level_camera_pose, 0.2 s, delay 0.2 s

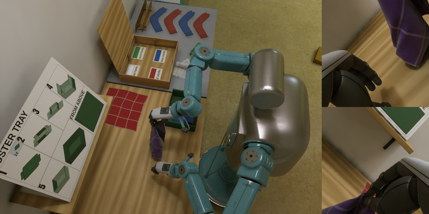R -24 984 511, -21 98 4, -96 -21 18, 0, tips 18 43 122, 22 56 125, 5 49 123. L 7 1183 343, -3 100 1, 96 4 -29, 34, tips 15 -22 124, 21 -71 125, 4 -71 125. Base. Camera 1256, 0 85 52, 100 0 0
R494746378479598504404479518000t500500500i500500500m500500500 L502796336497600501596504471034t500500500i500500500m500500500 B500500500

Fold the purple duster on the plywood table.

Rt501521490i498482492m500496498 L502796336496600501596504471034
